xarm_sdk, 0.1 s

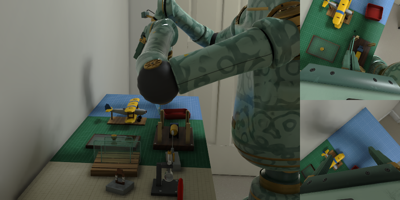R 452 -427 235, 41 -20 -89, -44 -90 -1, 110. L 382 -75 162, 7 -42 -91, -99 -16 0, 2. Base. Camera 324 1059 429, 7 -97 -25, -100 -7 1
right.set_servo_cartesian([452.3, -426.7, 234.9, -179.6, -27.1, -26.5])
right.set_gripper_position(850)
left.set_servo_cartesian([382.1, -74.7, 161.6, -179.7, -25.0, -80.9])
left.set_gripper_position(17)
base.move(0.0, 0.0, 0.0)

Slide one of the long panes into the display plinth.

right.set_servo_cartesian([452.2, -426.5, 234.9, -179.6, -27.1, -26.5])
left.set_servo_cartesian([369.9, -99.4, 159.1, -179.7, -25.0, -88.9])
left.set_gripper_position(1)
base.move(0.1, 0.0, 0.0)
